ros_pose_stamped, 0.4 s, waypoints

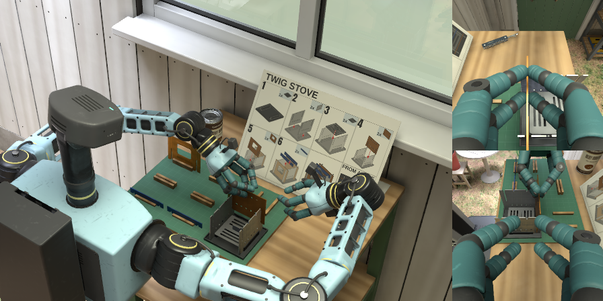R 424 -310 202, 0 82 -58, 100 0 0, 15, tips 19 -15 131, 19 16 131, -19 16 131, -19 -16 131. L 449 -179 149, -1 -84 -55, -100 1 0, 0, tips 19 6 130, 19 -7 130, -19 -7 131, -19 7 131. Base. Camera -690 -845 1415, 64 41 -65, 56 -83 2
right_pose: {position: {x: 0.4239, y: -0.3104, z: 0.2020}, orientation: {x: -0.628, y: -0.627, z: -0.326, w: 0.325}}
right_gripper: {position: 0.0147}
right_thumb: {thumb_x: 0.0186, thumb_y: -0.0153, thumb_z: 0.1308}
right_index: {index_x: 0.0186, index_y: 0.0155, index_z: 0.1311}
right_middle: {middle_x: -0.0186, middle_y: 0.0155, middle_z: 0.1313}
right_ring: {ring_x: -0.0186, ring_y: -0.0160, ring_z: 0.1310}
left_pose: {position: {x: 0.4492, y: -0.1789, z: 0.1493}, orientation: {x: 0.618, y: -0.626, z: 0.336, w: 0.337}}
left_gripper: {position: 0.0000}
left_thumb: {thumb_x: 0.0185, thumb_y: 0.0064, thumb_z: 0.1305}
left_index: {index_x: 0.0186, index_y: -0.0070, index_z: 0.1303}
left_middle: {middle_x: -0.0186, middle_y: -0.0074, middle_z: 0.1307}
left_ring: {ring_x: -0.0186, ring_y: 0.0074, ring_z: 0.1307}
base: {forward: 0.0000, left: 0.0000, turn_left: 0.000}

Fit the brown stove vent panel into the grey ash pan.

right_pose: {position: {x: 0.4239, y: -0.3103, z: 0.2020}, orientation: {x: -0.628, y: -0.628, z: -0.327, w: 0.325}}
right_gripper: {position: 0.0143}
right_thumb: {thumb_x: 0.0186, thumb_y: -0.0159, thumb_z: 0.1315}
right_index: {index_x: 0.0186, index_y: 0.0154, index_z: 0.1313}
right_middle: {middle_x: -0.0186, middle_y: 0.0158, middle_z: 0.1312}
right_ring: {ring_x: -0.0186, ring_y: -0.0163, ring_z: 0.1309}
left_pose: {position: {x: 0.4490, y: -0.1787, z: 0.1149}, orientation: {x: 0.619, y: -0.626, z: 0.335, w: 0.336}}
left_gripper: {position: 0.0001}
left_thumb: {thumb_x: 0.0185, thumb_y: 0.0044, thumb_z: 0.1297}
left_index: {index_x: 0.0186, index_y: -0.0041, index_z: 0.1292}
left_middle: {middle_x: -0.0186, middle_y: -0.0033, middle_z: 0.1290}
left_ring: {ring_x: -0.0186, ring_y: 0.0032, ring_z: 0.1289}
base: {forward: 0.0001, left: 0.0000, turn_left: 0.000}
